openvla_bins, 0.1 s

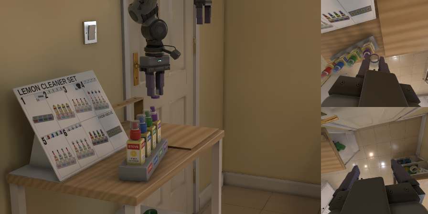R 204 -405 2334, 1 98 21, 43 -19 88, 94. L -18 -50 1663, 1 98 21, 75 -15 64, 28. Base. Camera 505, -1 -98 -21

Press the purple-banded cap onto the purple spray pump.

128 128 128 128 128 128 255 127 132 123 128 128 128 50 128 128 128
